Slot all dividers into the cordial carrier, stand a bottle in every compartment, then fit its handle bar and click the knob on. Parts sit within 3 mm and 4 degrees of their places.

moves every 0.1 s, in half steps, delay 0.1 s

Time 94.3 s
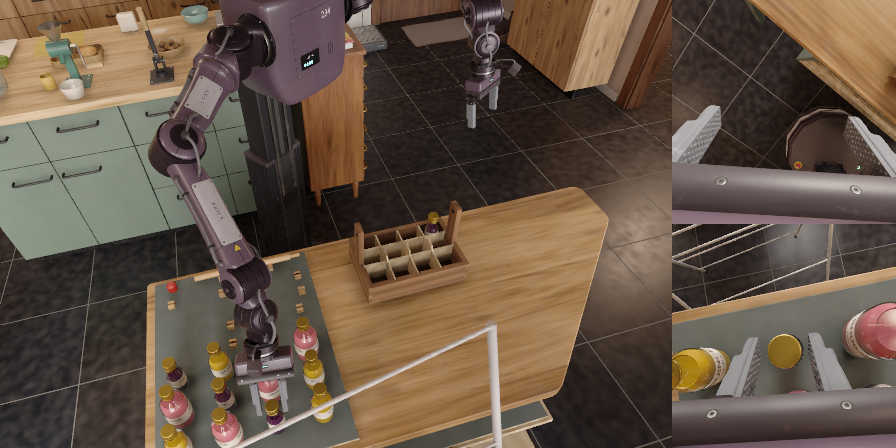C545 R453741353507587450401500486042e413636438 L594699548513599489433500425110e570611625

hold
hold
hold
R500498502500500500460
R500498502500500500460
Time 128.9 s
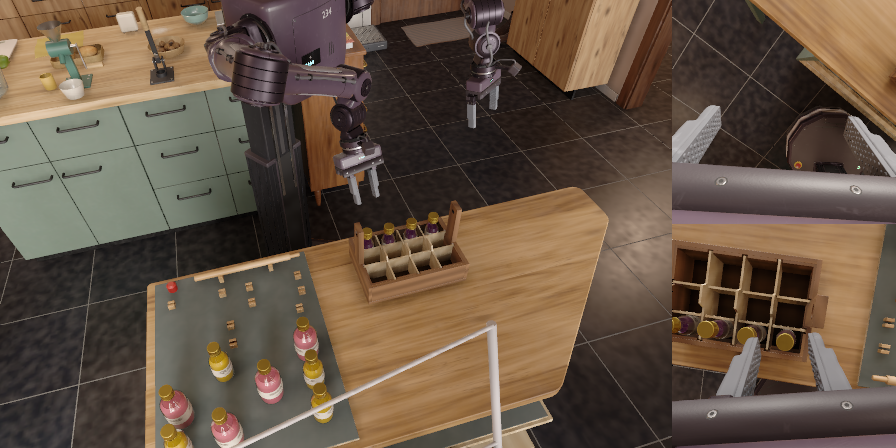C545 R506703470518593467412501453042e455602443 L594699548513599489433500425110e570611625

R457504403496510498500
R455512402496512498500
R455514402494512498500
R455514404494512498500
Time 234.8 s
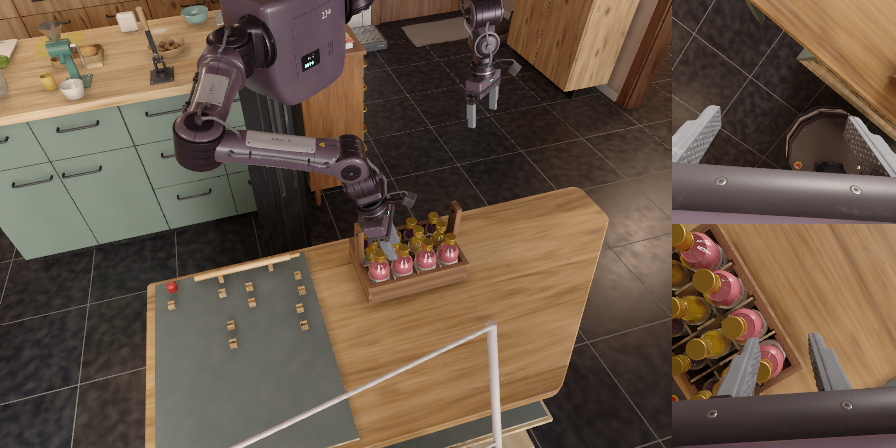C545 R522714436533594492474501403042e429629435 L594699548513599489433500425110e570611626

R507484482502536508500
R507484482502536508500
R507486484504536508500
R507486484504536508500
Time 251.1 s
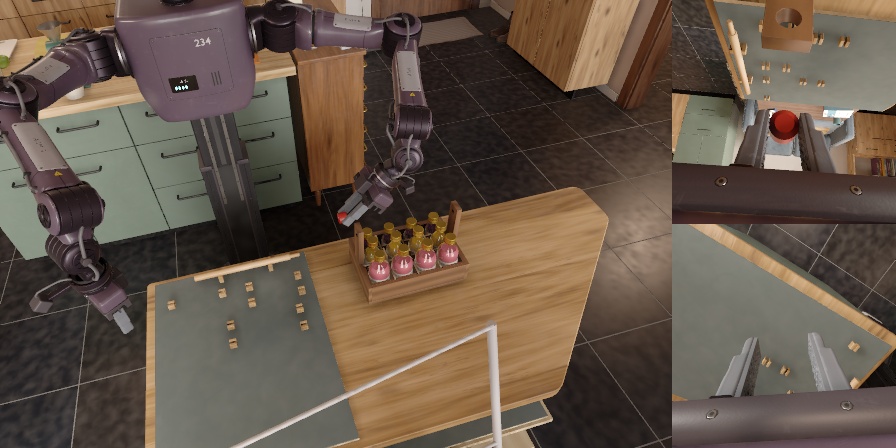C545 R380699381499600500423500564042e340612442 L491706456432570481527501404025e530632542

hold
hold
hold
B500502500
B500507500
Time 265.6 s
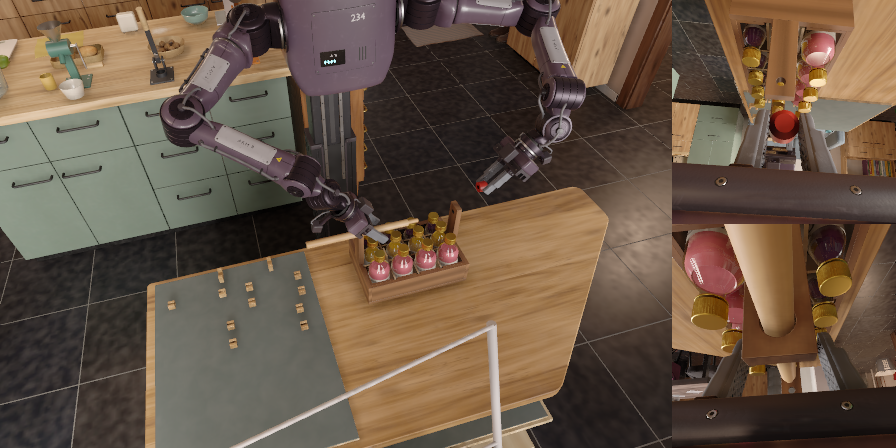C545 R517726464562577517474500597058e407645474 L580706479431570482526501403025e620632565

hold
hold
R496500500
R496500500500500500460
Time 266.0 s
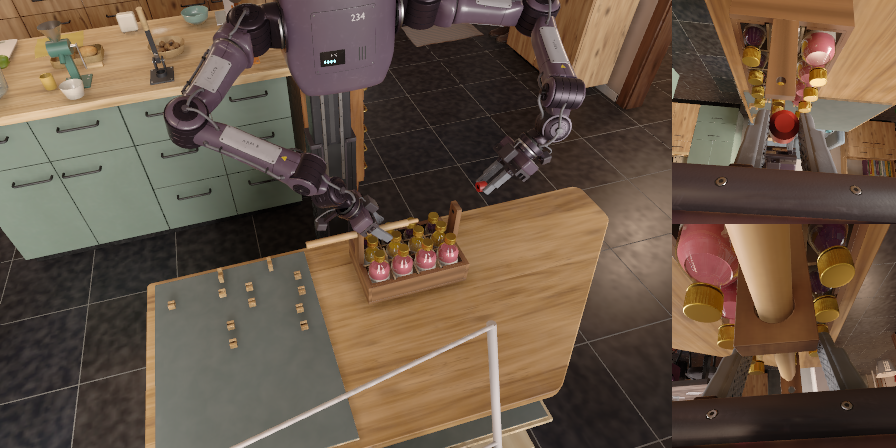C545 R518726464562577517474500597058e408645474 L580706479431571482526501403025e620632565

R498500502500500500460
R498498502500500500460
hold
R496498502500500500460
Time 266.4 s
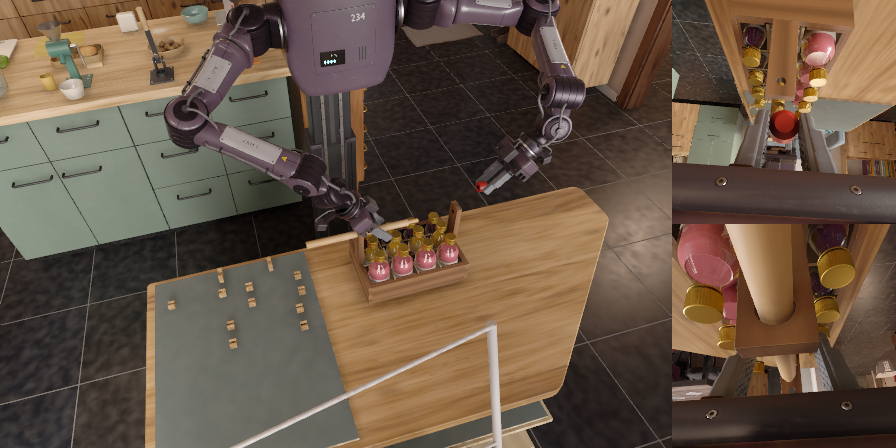C545 R518726464562577517474500597044e408645474 L580706479431570482526501403025e620632565

R496498502500500500471
hold
hold
hold
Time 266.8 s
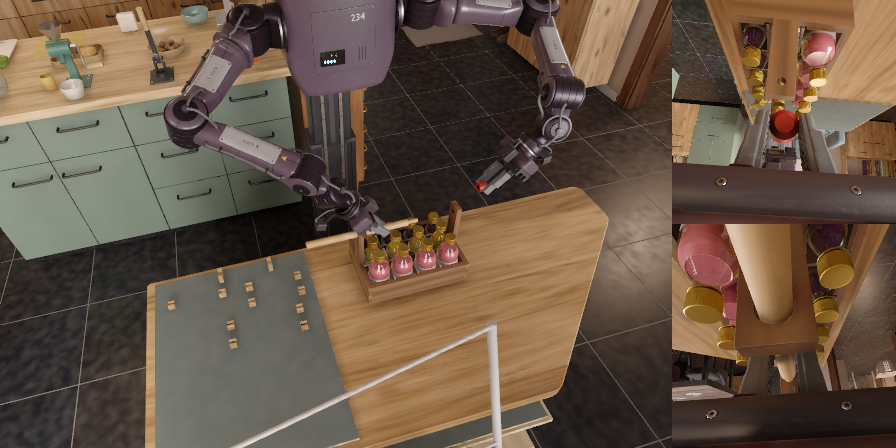C545 R518726464562577517474500597017e408645474 L580706479431570482526501403025e620632565

hold
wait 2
R508500504
R526498509
R545498514
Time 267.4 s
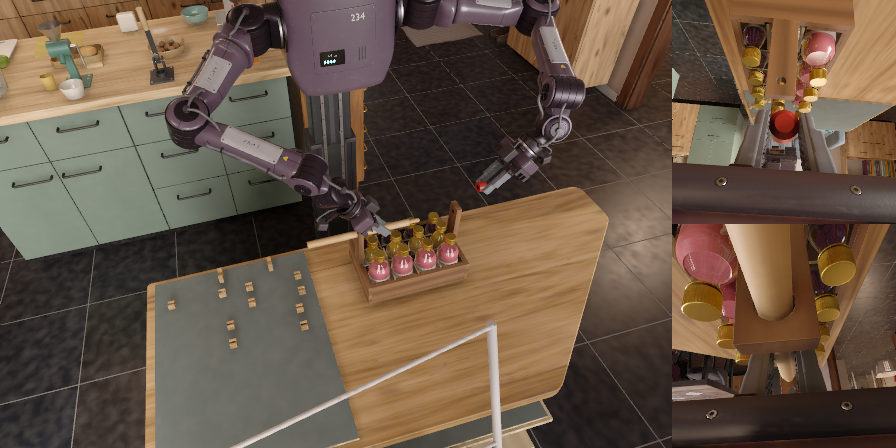C545 R520726464562577517474500597017e408645474 L580706479431571482526501403025e620632565

R555498516
R559498518498500500500e555506484
R559498518e556504486
R553498516
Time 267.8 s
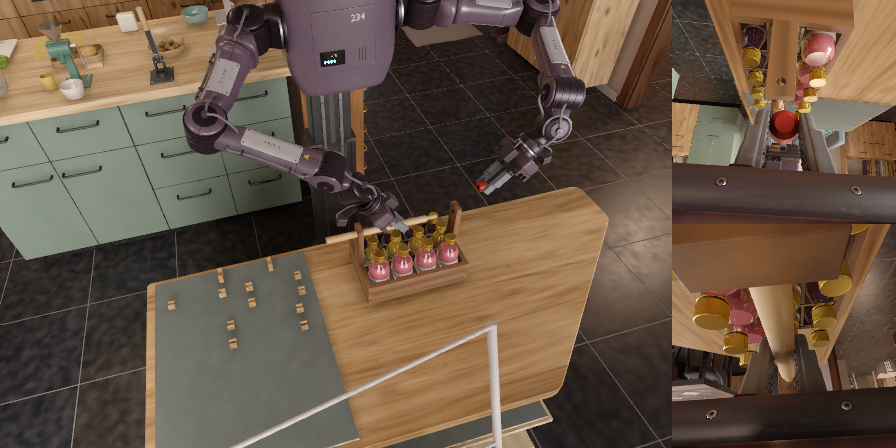C545 R532726468562577517474500597017e418647471 L580706479431570482526501403025e620632565

R542498513
R528498511
hold
R498498502
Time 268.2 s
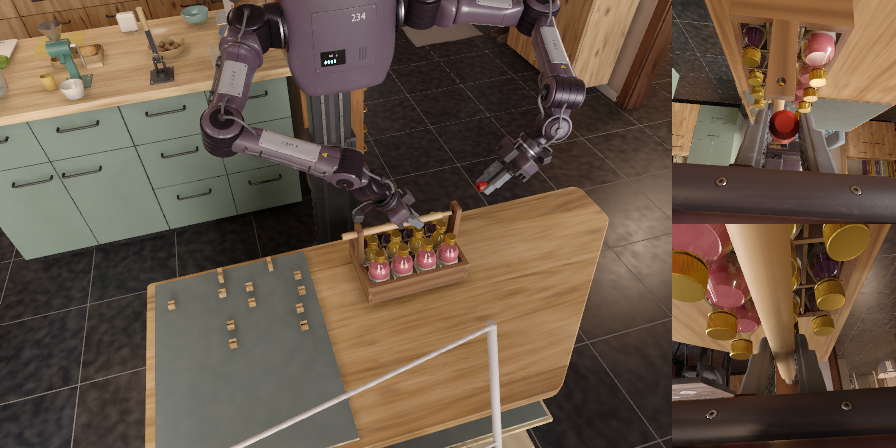C545 R541726470562577517474500597017e427648470 L580706479431570482526501403025e620632565

hold
hold
hold
hold
R496498500
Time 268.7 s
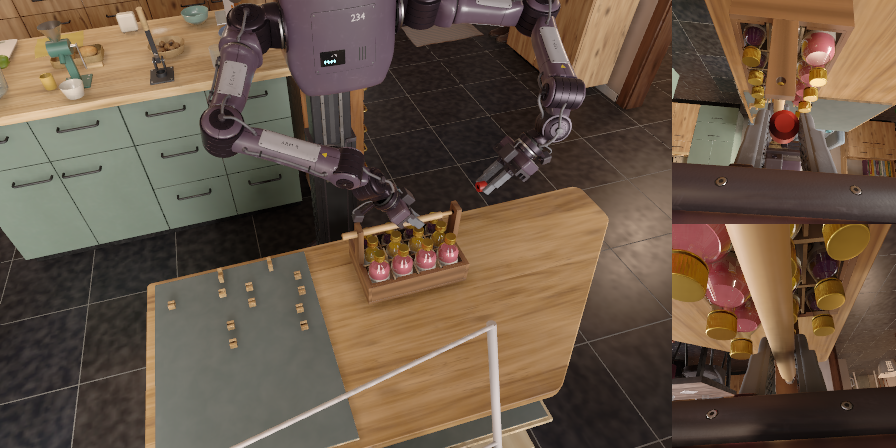C545 R541726470562577516474500597017e427649470 L580706479431570482526501403025e620632565

hold
hold
hold
R504498504 L494518502
R510498506 L490542502
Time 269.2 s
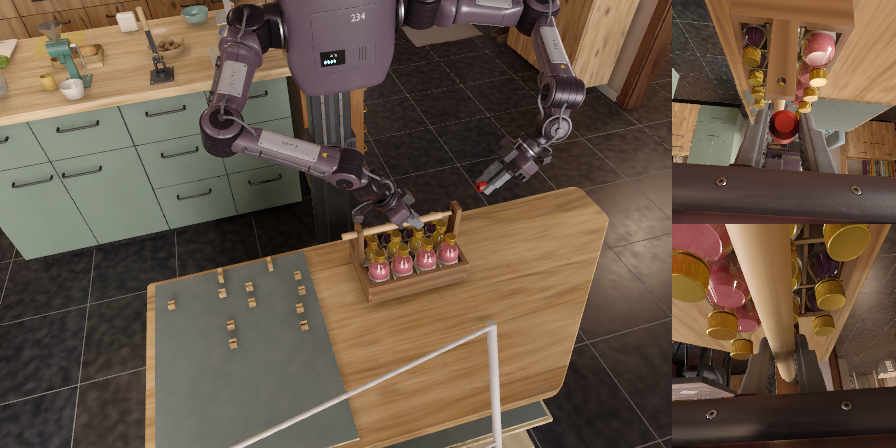C545 R541726470562577516474500597017e427648470 L580707479431571482526500403025e620632565

R516498507 L486562502
R518498507 L484572503
R522498509 L486564504
R524498509 L490544504498500498500
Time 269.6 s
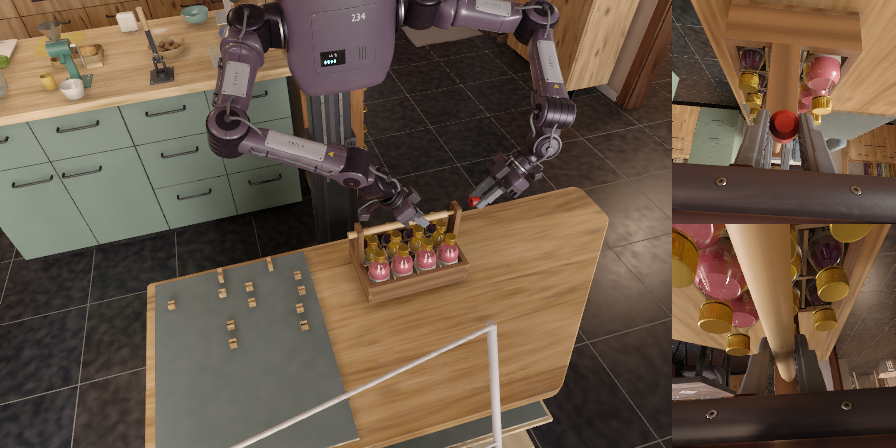C545 R546726472562577517474500597017e431649470 L577722479431570482526501403025e619638561

R520498507 L492520502
R512498508 L496504502
R504498504
hold
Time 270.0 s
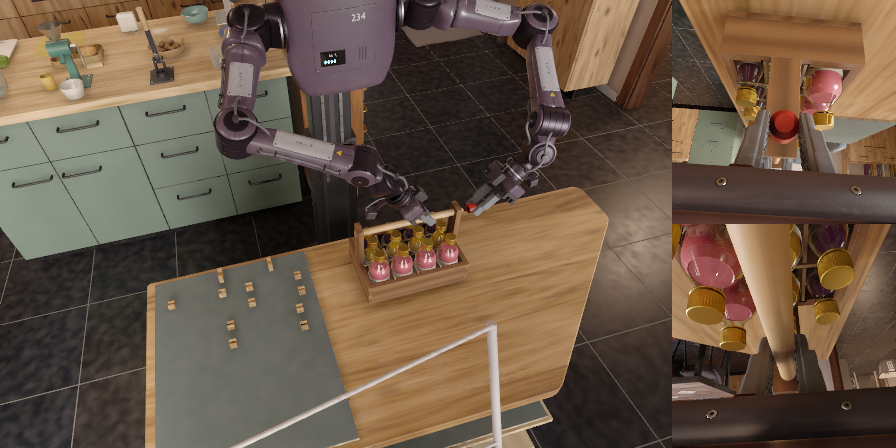C545 R549726472562577516474500597017e434650470 L576725479432571482526500403025e619639560

hold
hold
hold
L490498500
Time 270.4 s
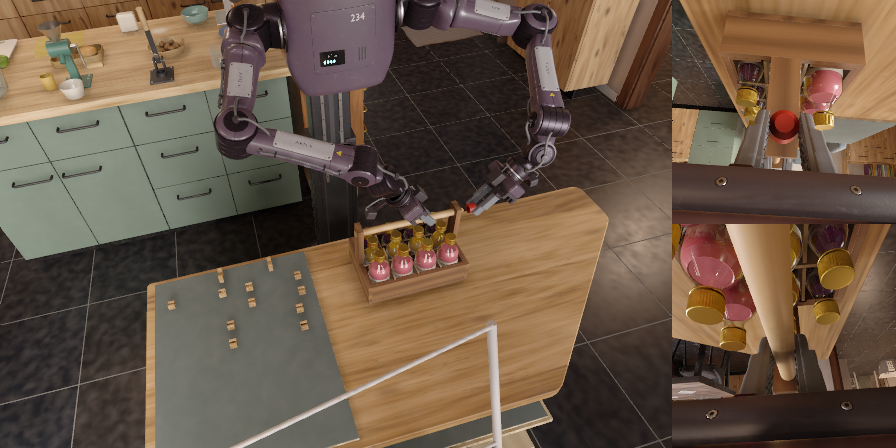C545 R549726472562577516474500597017e434650470 L576725479432571482526500403025e619639560

L484496499
L482496499
L484496499
L484498499
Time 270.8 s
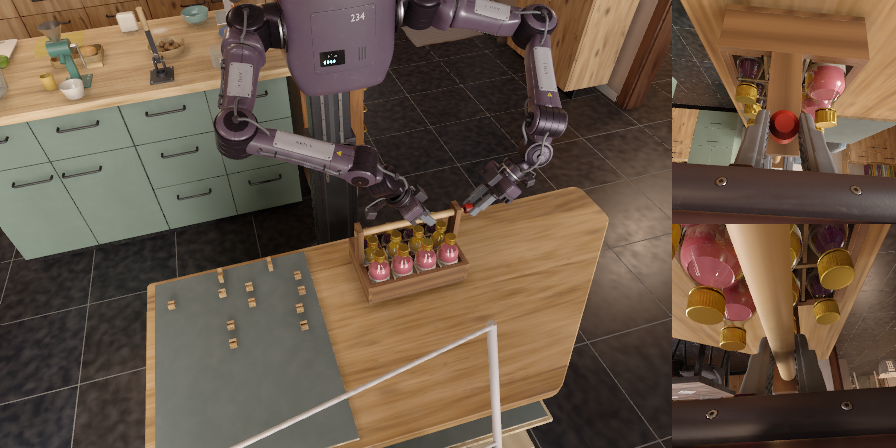C545 R549726472561577516474500597017e434650470 L574725479432571482526500403025e619639560

L486498498
L486498498
L484498499
R506498504 L484498499
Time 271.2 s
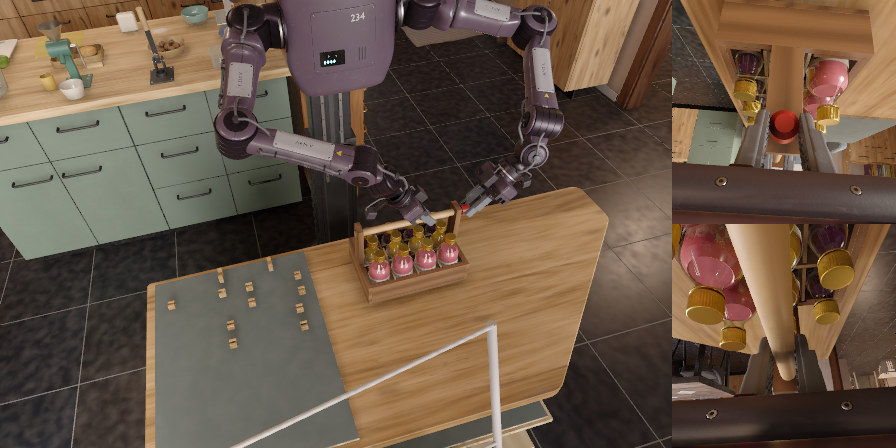C545 R549726472561577516474500597017e434650470 L571725478432571482526500403025e619639560

R510498506 L486498498
R514498506 L484498499
R516498507 L480498497
R518498507 L478498497
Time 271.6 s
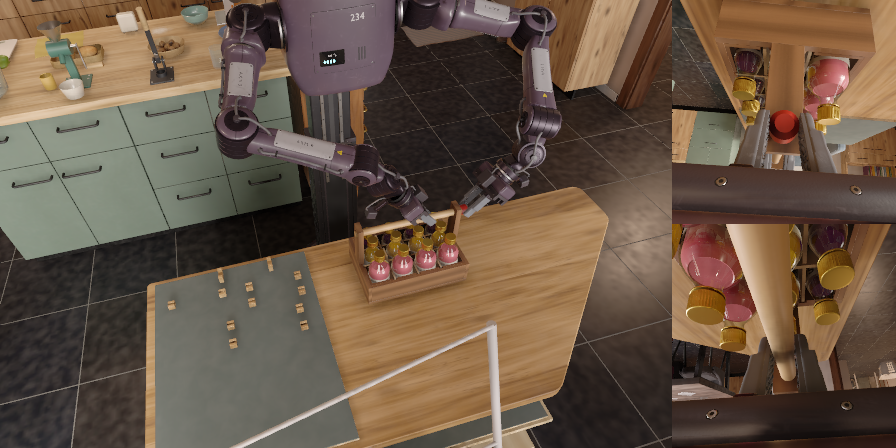C545 R549726472561578516474500597017e435650470 L570725478433572481527500404025e618640559

R518498507 L478498497
hold
hold
R508496506 L484498499
R504496504 L492498500
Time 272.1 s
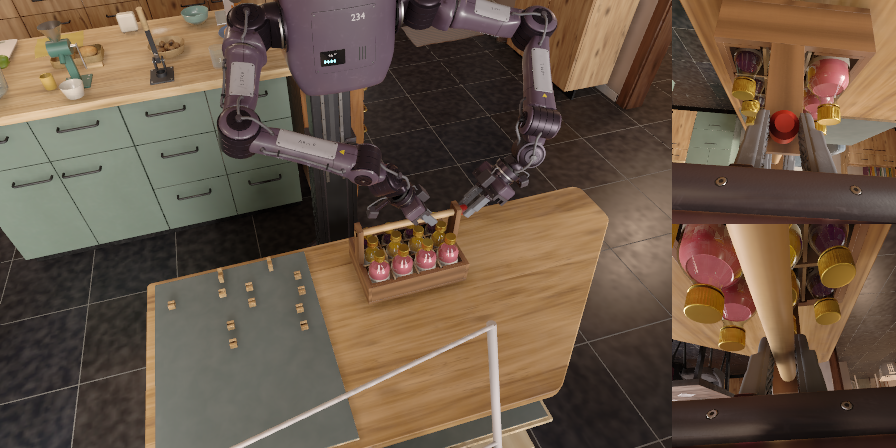C545 R549726473560578516474500597017e436650470 L570725478433572482527500404025e618640559

R500496504 L498498502
R498496502 L502498504500500502500
R496498502 L506498506
R496498502
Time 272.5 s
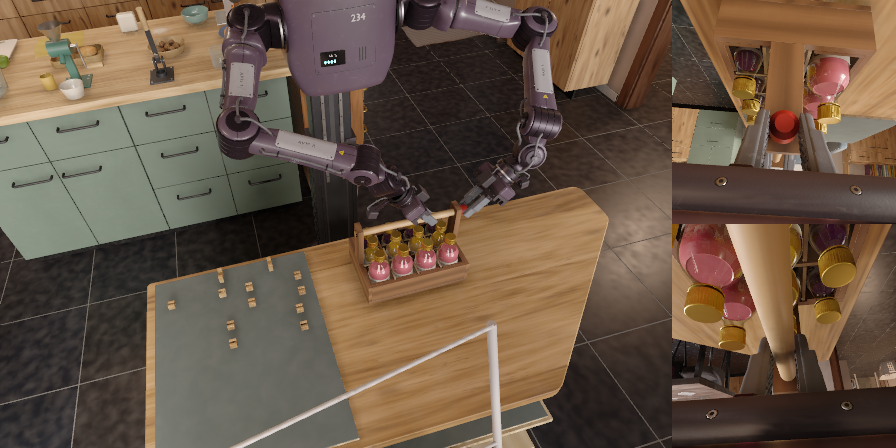C545 R550726472561577516474500597017e435650470 L570725478431570482526500403025e618640559

hold
hold
hold
R496498502500500500527 L506498506500500500521
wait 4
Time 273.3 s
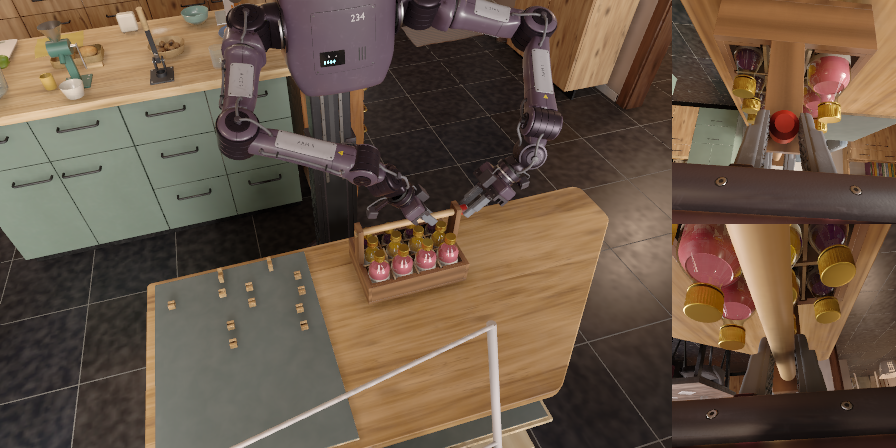C545 R549726472561577516474500597028e435650470 L570725478431570482526500403030e618640560

hold
R496498500
hold
R496486500 L506492504
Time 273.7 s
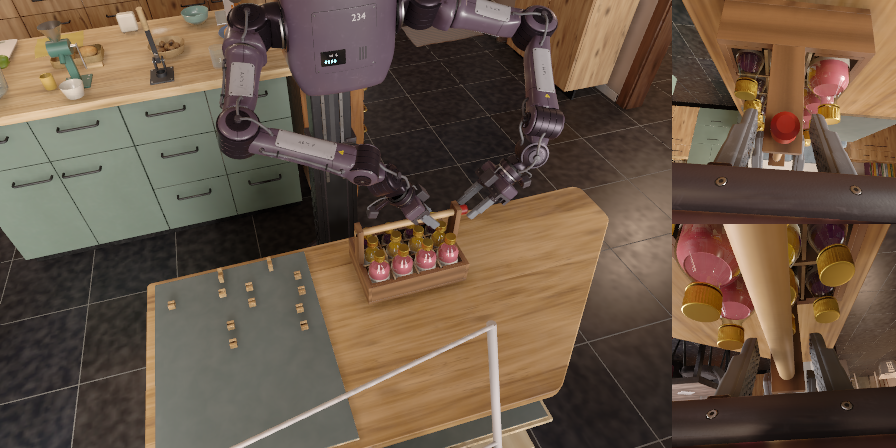C545 R549726473561577516474500597044e435650470 L571725478431570482526500403046e618640560

R498466502e500482494 L526478509
R490446500e490470490 L542458513
R472436499e472466491 L553440516
R450438490e452468496 L553428518
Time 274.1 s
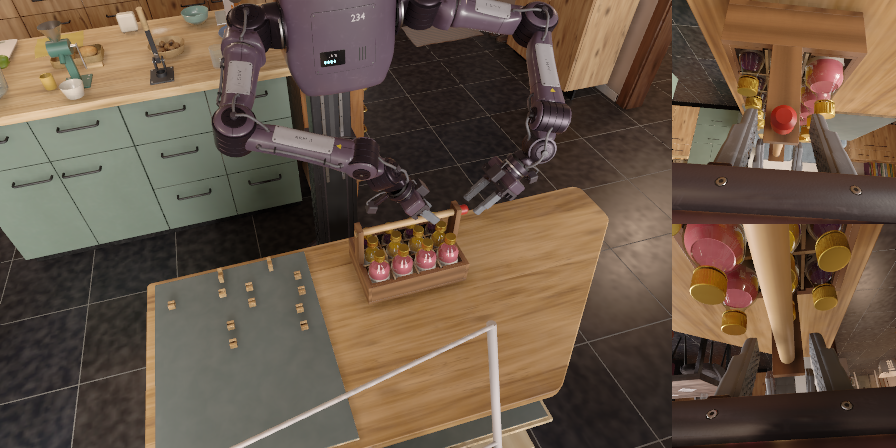C545 R549719472561577516474500597044e433646469 L577720479431570482526500403046e619637562

R427450483e434470502 L549420514
R415460481e426472509 L538426513
R413462479e424474515 L526442509
R415462479e429474518 L516466507
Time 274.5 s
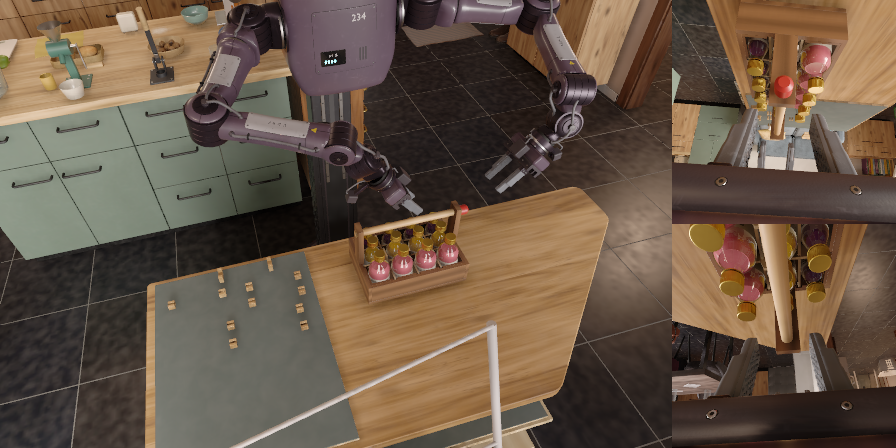C545 R532707468561577516474500597044e414638470 L589703483431570481526500403046e621630568

R417462481e433476522 L506486504
R429468484e445480522 L500496502
R446476488e461482517
R466484493
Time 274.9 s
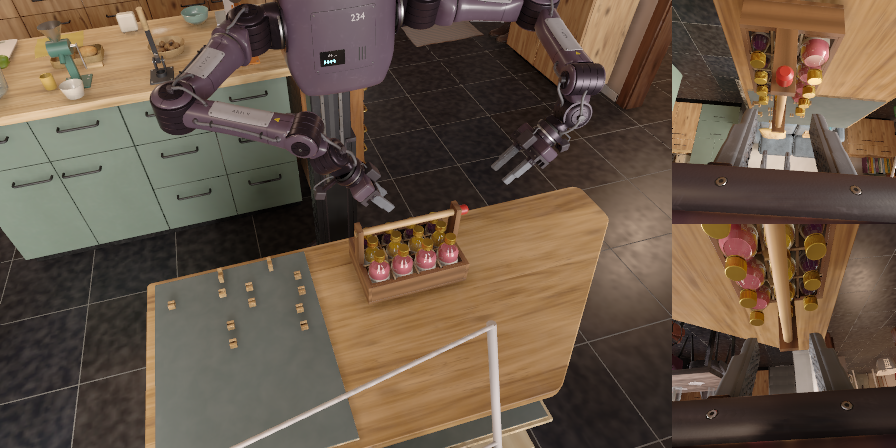C545 R516700464561577516474500597044e401633475 L590700483431570482526500403046e621630568

R484494499
hold
hold
R498498502
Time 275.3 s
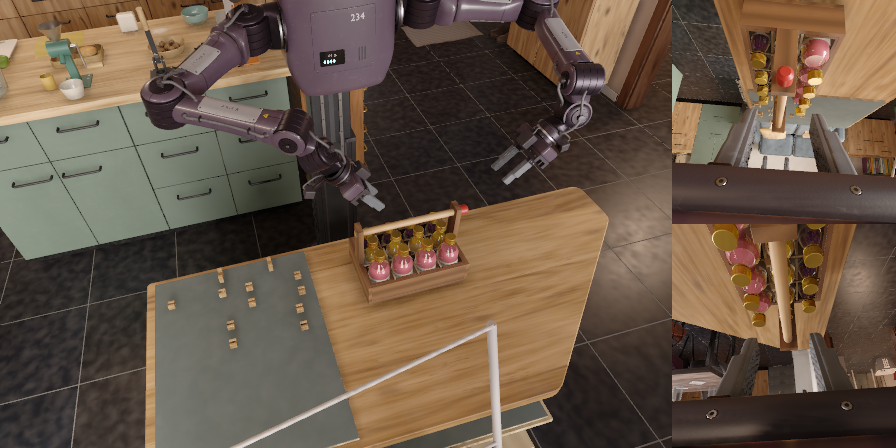C545 R513698463561577516474500597044e400633476 L590700483431570482526500403046e621630568

hold
R496498502500500498500
L494498500
hold
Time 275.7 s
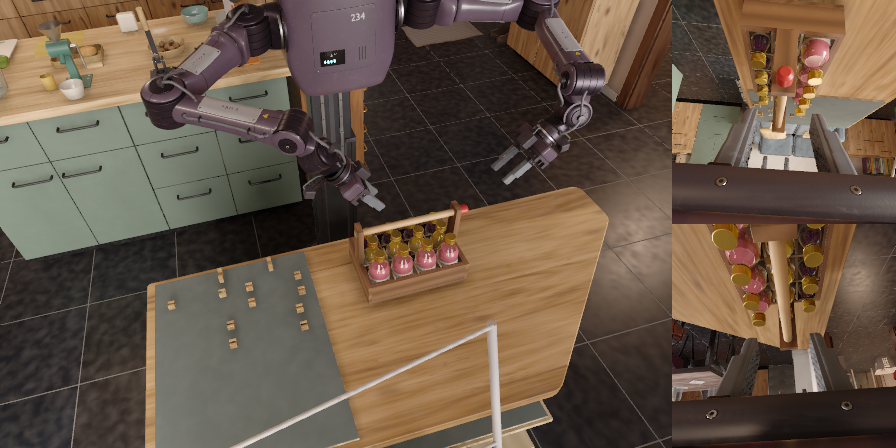C545 R513698463562577516474500597044e399633476 L590700483431570482526500403046e621630568

hold
hold
hold
R498498502
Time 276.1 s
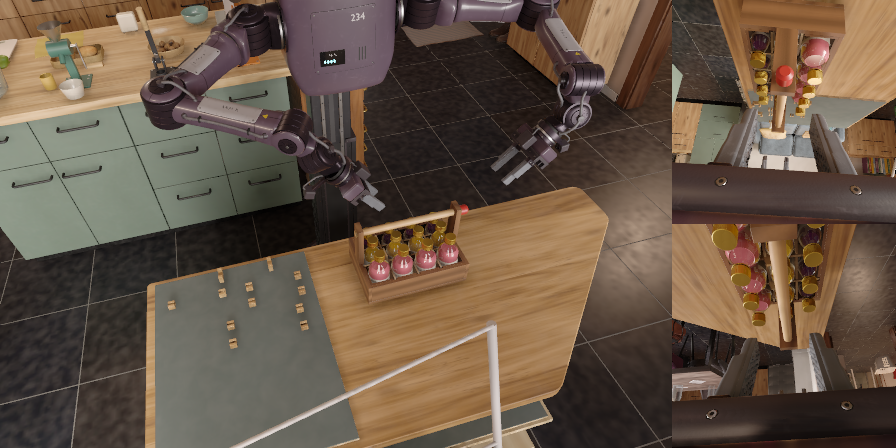C545 R513698463562577516474500597044e399633476 L590700483431570482526500403046e621630568

hold
hold
hold
hold
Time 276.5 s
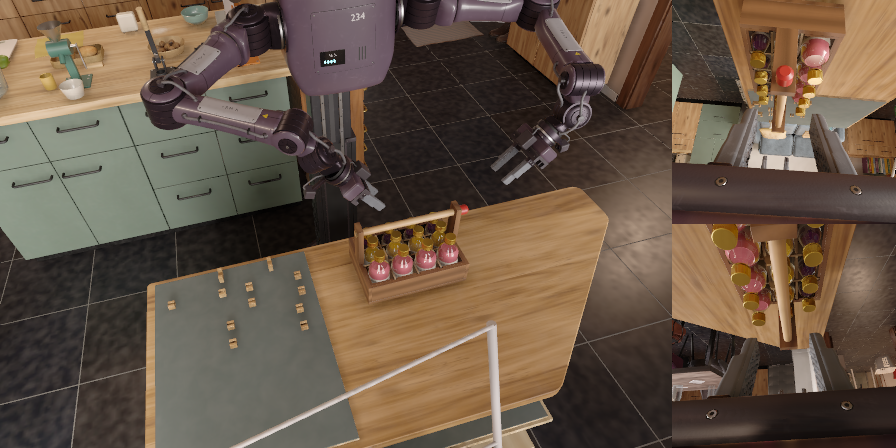C545 R513698463562577516474500597044e399633476 L590700483431570482526500403046e621630568

done
